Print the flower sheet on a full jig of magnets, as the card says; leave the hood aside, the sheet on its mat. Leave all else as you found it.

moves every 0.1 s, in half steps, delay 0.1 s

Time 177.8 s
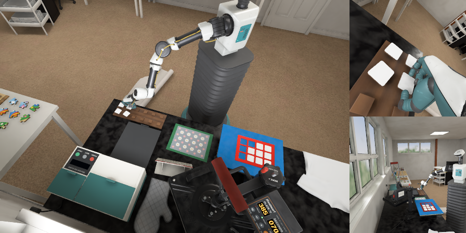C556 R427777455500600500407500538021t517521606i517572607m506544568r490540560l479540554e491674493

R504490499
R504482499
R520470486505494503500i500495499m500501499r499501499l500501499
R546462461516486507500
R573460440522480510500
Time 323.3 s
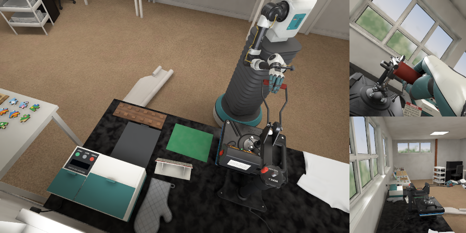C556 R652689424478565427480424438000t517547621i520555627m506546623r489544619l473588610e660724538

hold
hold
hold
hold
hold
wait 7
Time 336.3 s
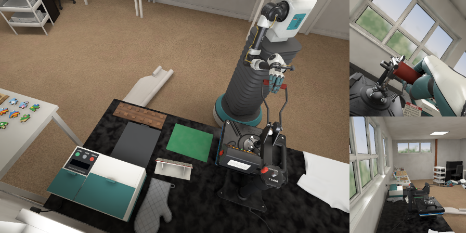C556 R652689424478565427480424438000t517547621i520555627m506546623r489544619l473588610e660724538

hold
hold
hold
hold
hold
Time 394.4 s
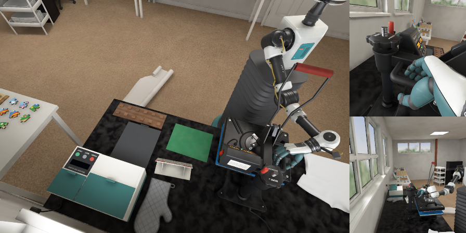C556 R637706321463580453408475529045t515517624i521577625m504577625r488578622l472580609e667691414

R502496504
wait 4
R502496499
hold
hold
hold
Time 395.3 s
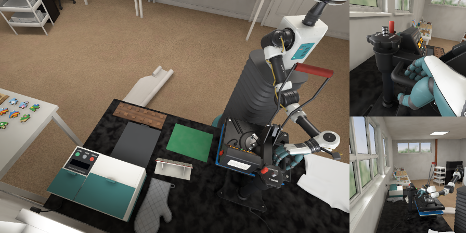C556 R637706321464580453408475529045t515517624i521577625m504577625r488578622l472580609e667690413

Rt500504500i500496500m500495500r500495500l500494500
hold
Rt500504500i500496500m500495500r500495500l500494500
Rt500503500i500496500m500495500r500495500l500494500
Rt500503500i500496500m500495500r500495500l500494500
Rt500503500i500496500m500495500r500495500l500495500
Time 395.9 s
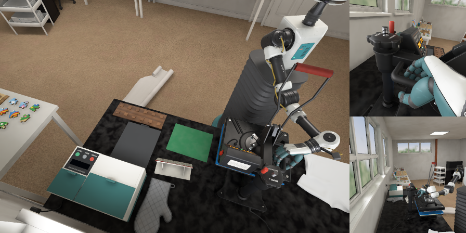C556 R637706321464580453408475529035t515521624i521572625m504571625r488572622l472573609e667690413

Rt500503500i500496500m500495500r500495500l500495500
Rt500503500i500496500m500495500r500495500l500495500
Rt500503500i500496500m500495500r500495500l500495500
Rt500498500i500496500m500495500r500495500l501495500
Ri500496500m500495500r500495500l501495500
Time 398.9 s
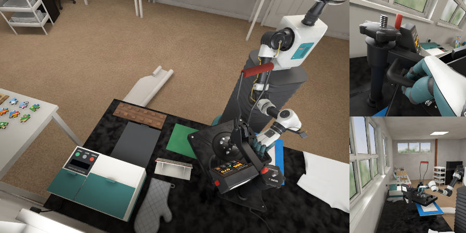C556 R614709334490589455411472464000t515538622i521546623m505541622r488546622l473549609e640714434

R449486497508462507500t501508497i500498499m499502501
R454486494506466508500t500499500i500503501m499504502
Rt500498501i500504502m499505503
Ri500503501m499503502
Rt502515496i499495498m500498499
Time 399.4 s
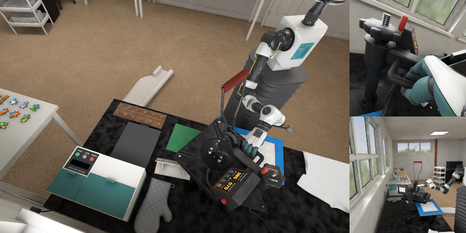C556 R604708333497591458427469439000t514533623i521550625m504546625r488546622l473549609e620713439

Rt504528488i499487493m501493496
R504496503500500500500t504530486i499485493m501492496l501499499
R501494502i498488494l501498499
R493492499501494502500
R483492497502488504500t505527487i500488493l501499500
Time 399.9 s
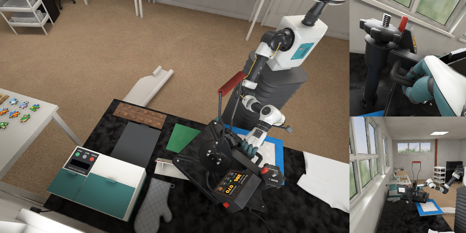C556 R604708333497591458428469438000t514538622i520546623m507544625r488546622l472549609e619713439

R470492495504480507500t505528487i500488494
R458492487504472509500
R449490483504466509500l500499500
R446488478503466510500
R448486472503466510500t504530486
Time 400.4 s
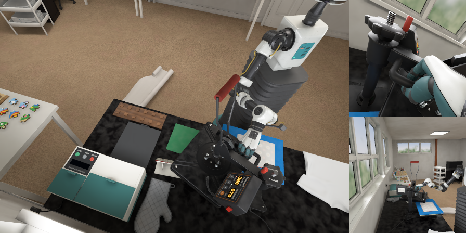C556 R598709332500592461445467423000t515537622i520545623m506543624r488546622l473548609e604707443

R453486468503466510500
R459486467501464511500
R466486468499464512500t503523490i500492496m498497497
R471486465499466512500t505529487i500488494m499494496
R473486464496466511500
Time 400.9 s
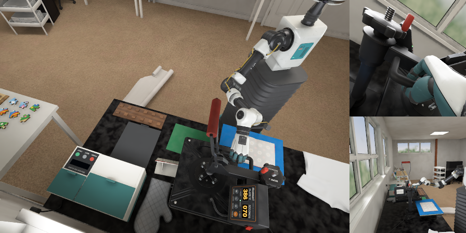C556 R586709324503592462475464410000t514538622i520546623m505543624r488546622l473549609e595698440

R474486462496466511500
R475486459495466512500i500487493
R479486454495468512500t505529486
R483486453494468510500
R488486459495472507500
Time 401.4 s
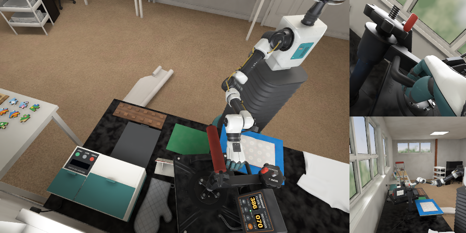C556 R580709315506591460505460409000t514538622i520546623m504542623r488546622l473549609e595690431

R493484468496478506500m501496497r500501500
R500484482497488504500t504519492i500495497m501503499r499507501l497504501
Rt502498500i501518503m499518502r499519501l497518502
Rt502480502i502530503m499529502r499526500l499526500
Rt501475503i501526502m499528503r500523499l501520499
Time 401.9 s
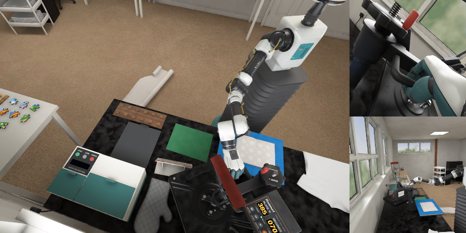C556 R578709309509590458519457412000t514539622i520550624m504548624r487554623l471556611e597685425

Rt501477501i501516499m501517500r501514499l501512498
Rt500491500m501508499l501506498
Rt500499500
Ri500501500m500502500
hold
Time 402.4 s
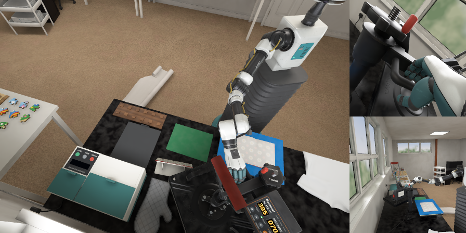C556 R579708309508590458518457411047t515515624i521577625m504577625r487578622l472580609e597685424

Rt500501500
R502490508
R502484513500502500500
R502474521502506499500
R501468529502506499500
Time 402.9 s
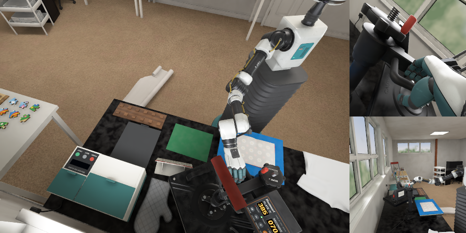C556 R579706310508590458518457411047t515516624i521577625m504578625r487578622l472580609e596685426

R499460534502504499500
R496454536500504500500
R496454533
R498462528
R500476518
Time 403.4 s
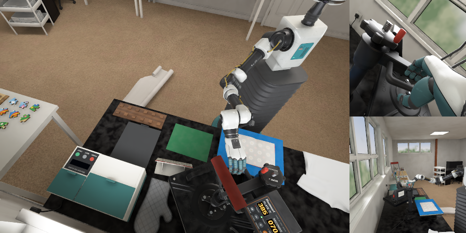C556 R578697317507591459514458410047t515516624i521577625m504578625r487578622l472580609e588685434

hold
hold
hold
B497501501
R502494504 B488507505
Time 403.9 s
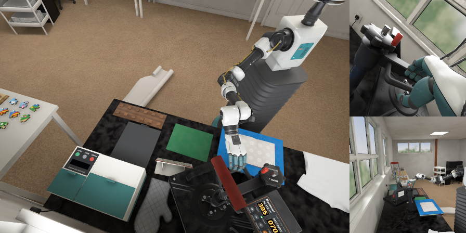C556 R577695319507591459514458410047t515516624i521577625m504578625r487578622l472580609e586684436

B474514511
B462520517
B455524520
B453525520
B455523519
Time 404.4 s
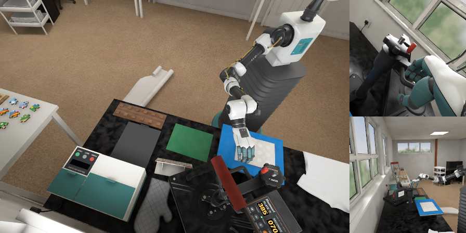C556 R590694331509591459518458411047t515516624i521577625m504578625r487578622l472580609e592684449

B466518515
B478512510
R499506487502500499500
hold
hold
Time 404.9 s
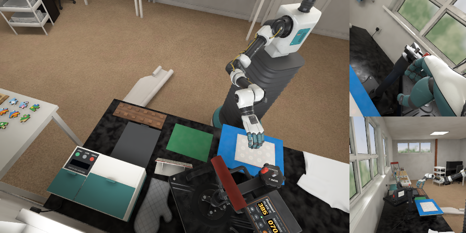C556 R603694345511591459522458412047t515516624i521577625m504578625r488578622l472580609e601684459

hold
hold
hold
hold
hold
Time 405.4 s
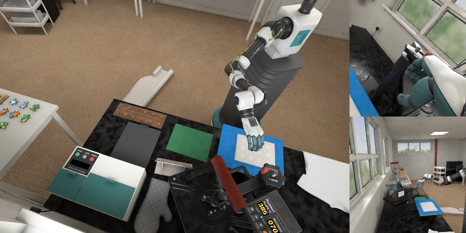C556 R603694344511591460522458412047t515516624i521577625m504578625r488578622l472580609e600684460

hold
hold
hold
Rt500499501i500502501
Rt500492501i501510502m500506501r500491497l501497500
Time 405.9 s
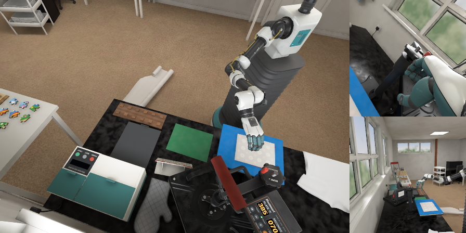C556 R603695343511591460522458412047t515516624i521578625m504578625r488578622l472580609e600684460

Rt500482501i501518501m501516501r501473483l503482496
Rt500476498i502520499m502524500r502465463l507462478
Rt500480497i502517497m502522499r502474451l506464461
Ri501510498r502490464l504482459
Ri500505499l501496474
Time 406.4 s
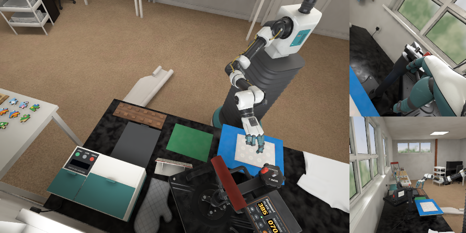C556 R603695343511591460522458412096t515490623i524602625m506603626r490540576l479539578e600684460

Rt500499500
Rr500500498l500500496
hold
Rt500504501i500498501m500497500
R514502508503504501500t500517501i500488501m500488500
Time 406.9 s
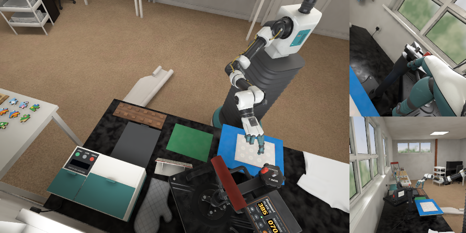C556 R603695343511591460522458412096t515489623i523605625m506606625r490540566l479539560e600684460

R532514516507508502500t500516501m500488500
R555528526510516503500t500513500i500489500m500488500
R572538536512522504500t500512500i501490500m500488500
R583542547513526501500t500507500i501489500m500488500
R580542552511528502500t500508500i500489500m500488500
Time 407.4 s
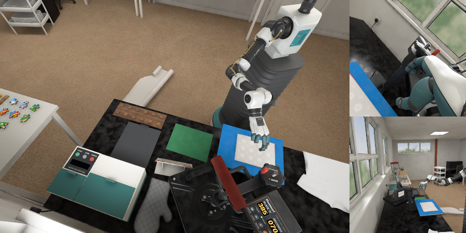C556 R616703350504594467509467406059t515511624i524585626m506585625r490540566l479539560e607695464

R576544556509528501500t500505500i500496500m500495500
R574544559509528501500i500495500m500496500
R569544561508530499500t500501500i500498500
R564544559508534499500t500510499i499493499m500494499r500501498l500500498
R545540545506530500500t500502500i500498500m500499500r500501500l500500499
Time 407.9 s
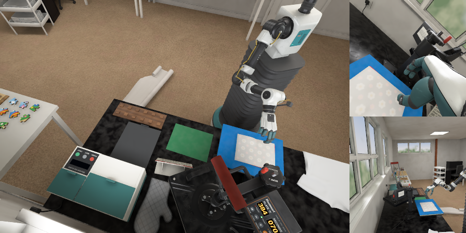C556 R634715365496596474483474405045t515517624i524577625m506577625r490540566l479539559e626713471

R527530524504522500500t500499500i500501500r500500501l501500500
R508516510503512501500i500502500l500500501
R501506504503506501500i500501500
hold
R503496501
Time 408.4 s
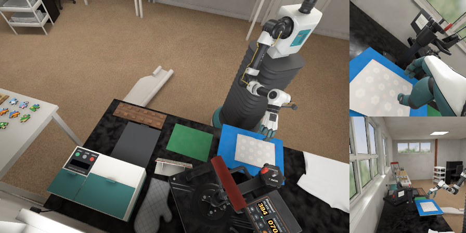C556 R637720369493597477472476407046t515517624i524577625m506577625r490540566l478539560e634716472

hold
hold
R499508492494500502500
R495520482487500505500
R492538473481500505500
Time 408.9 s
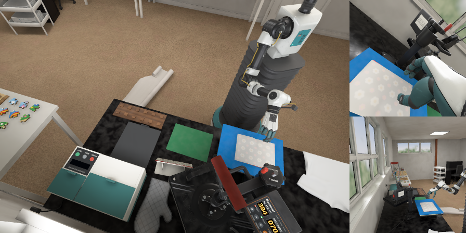C556 R637721367492596475472474408046t515516624i524577625m506577625r490540566l478539560e635717472

R491548465475500508500
R490554459473500508500
R490554459471500509500
R489554459471500507500
R489554461472498506500
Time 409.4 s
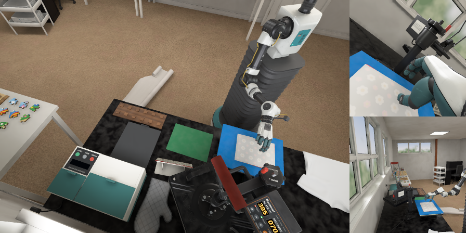C556 R633736355485587452475450417046t515516624i524577625m506577625r490540566l478539560e638719477

R494546472481498505500
R499536486488498502500
R501526497
R503520501498500501500
R501512504
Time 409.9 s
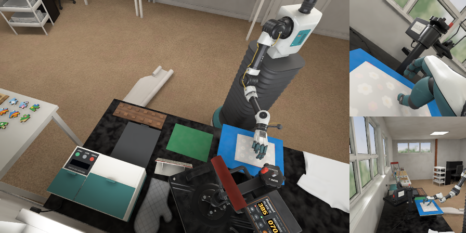C556 R632745351484581444477442422046t515516624i524577625m506577625r490540566l478539560e638719476

R501504502
R501500502
hold
hold
hold
R504498509498500501500t500498501
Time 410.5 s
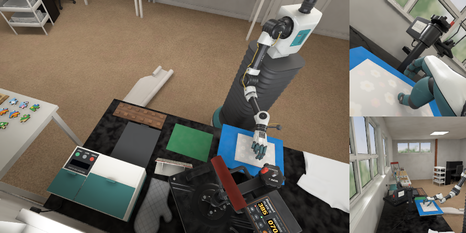C556 R632746351484581444477442422044t515518624i524577625m506577625r490540566l478539560e638719476

R505498519
R510498532496500501500t500497501
R513496540496500501500t499495500
R515498544496500501500
R515498544496500501500t499495500
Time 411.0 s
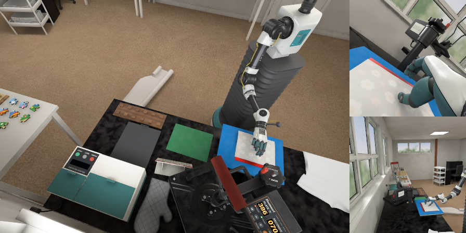C556 R634746357483580442478440423044t515518625i524577625m506577625r490540566l478539560e637721482

R513498544496500501500t500495500
R513498544496500501500
R515498544496500501500t500495500
R514498542496500501500t500495500
R511498534496500501500
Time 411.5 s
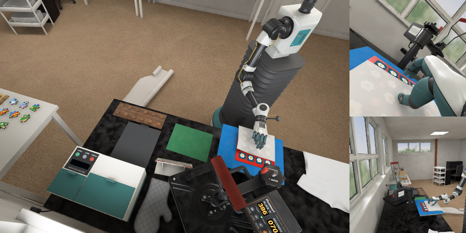C556 R637746369482578439478437426045t515517624i524577625m506577625r490540566l478539560e636724494

R508498527t500495500
R506498515
R502494506
R501490502
R501486504498500501500t500497501
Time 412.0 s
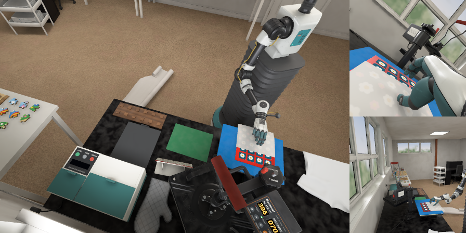C556 R638745372482577439479436426049t515513624i524577625m506577625r490540566l478539560e635725498

R504482511496500501500t500501501
R507478523494500500500t500503500
R511476534492500501500t500504500
R516476545489500504500
R521482559489500504500
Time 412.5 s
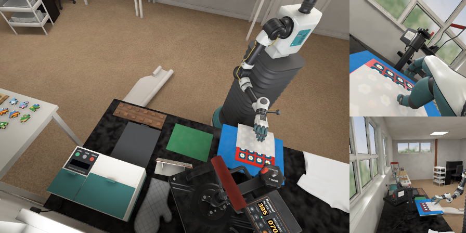C556 R640740379481573434480432430046t515516625i524577625m506577625r490540566l478539560e634725504

R523492570488500502500
R525496574488500502500
R525498574488500502500
R525498574489500504500
R524500572491500504500
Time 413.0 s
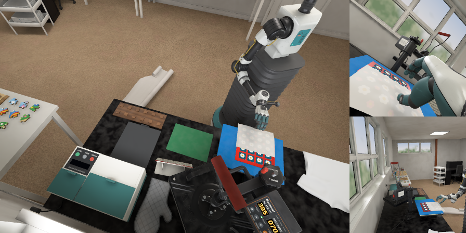C556 R646739397478565427482424438046t515516625i524577625m506577625r490540566l478539560e633724522

R521500559493500503500
R516500541494500500500
R510500520
R505500507
R502498499
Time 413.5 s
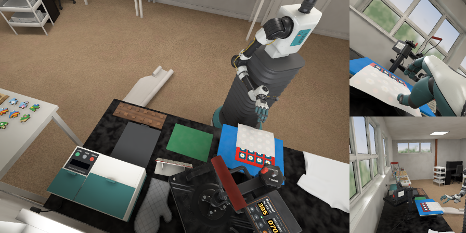C556 R649739407478561424482421441046t515516625i524577625m506577625r490540566l478539560e634722531

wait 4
R503500497
hold
hold
hold
R502508499
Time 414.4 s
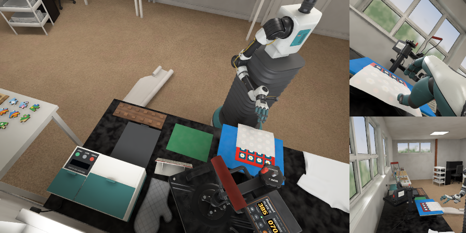C556 R649740407478562424482421441046t515516625i524577625m506577625r490540566l478539560e634722531

R502520499498500501500
R501534497
R501542497498500501500
R499548498496500501500
R499548498
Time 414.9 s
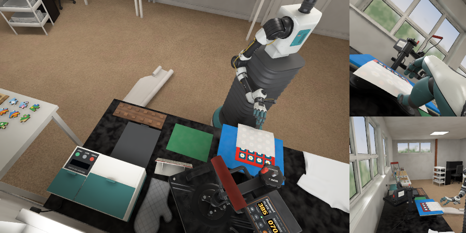C556 R648749406477560423482420443046t515516625i524577625m506577625r490540566l478539560e634722529

R498542490498500501500
R497532482
R494518474
R493506471501500502500
R492496469
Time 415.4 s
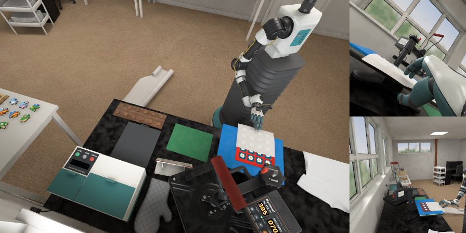C556 R647756402477559422483419444046t515516625i524577625m506577625r490540566l478539560e633724522

R492494469
R494496474
R497496482
hold
R501498497
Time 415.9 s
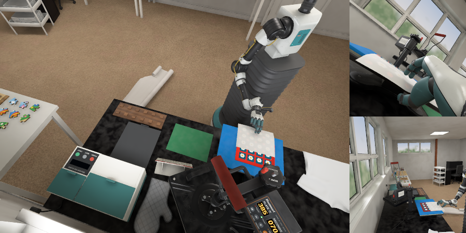C556 R645755396477559423483419444046t515516625i524577625m506577625r490540566l478539560e633724518

hold
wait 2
R502494499t500503500i500498500m500499500r500500499
R503490501t500505499m500498500r500500497l501500498
R503488503t500501500i500499500m500499500r499500500l501500500
R503490503t500504499i500497499m500497499r500500499l500500499
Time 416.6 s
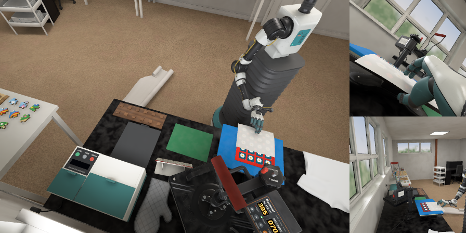C556 R645755396477559423483419444041t515520624i524576625m506576625r490540565l479539559e633724518

R503490503t500504500i500495500m500495500r500500501l500500501
R503490503r500500501
R503490503t500503500i500496500m500496500
R503490501t500503500i500495500m500495500
R503490501t500503500i500495500
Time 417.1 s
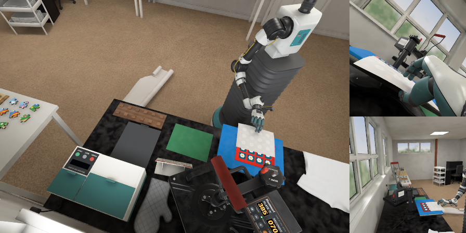C556 R645753397477559423483419444031t515524624i524570625m506570625r490540566l479539559e632724519

R503490503t500503500i500496500m500496500
Rt500504500i500495500m500495500
R503496503t500504500i500495500
R504496505t500504500i500495500m500495500
R505496507t499504500i500495500m500495500
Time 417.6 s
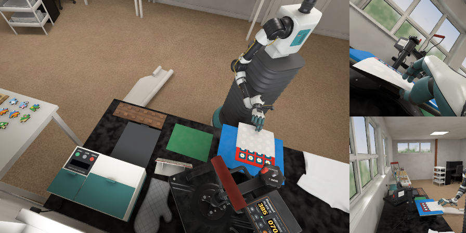C556 R645751398477559423483419444018t516529624i524562625m506563625r490540566l479539560e632724520

Rt499504500i500495500m500495500
Rt500504500i500495500m500495500
Rt500504500i500495500m500495500
Rt500504500i500495500m500495500
Rt500504500i500494500m500495500
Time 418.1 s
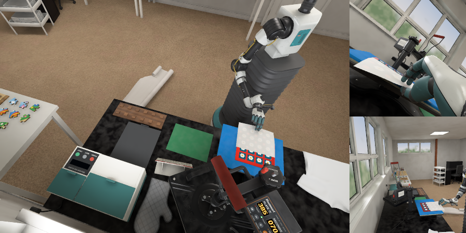C556 R646751398477559423483419444006t515534624i524555626m506556625r490540566l479539560e633724521

Rt500505500i500494499m500495500
Rt500505500i500494499m500495500
Rt500505500m500495500
Rt500507500m500495499
Rt500506499i499497499m500497499
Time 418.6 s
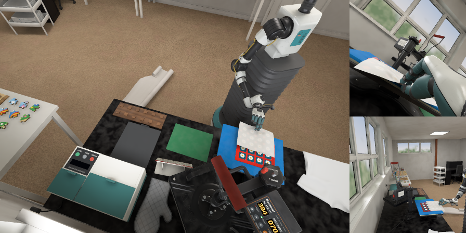C556 R646751398477559423483419444000t515538626i524548625m506550627r490540566l479539560e633724521

Rt501509497i499496498m500496497r500500498l500500498
R503496501t501509497r500500497
R502488499r500500497l500500497
R502478499502500499500i498496499m499495498r500500497
R501466497504500499500r500501498l501501498
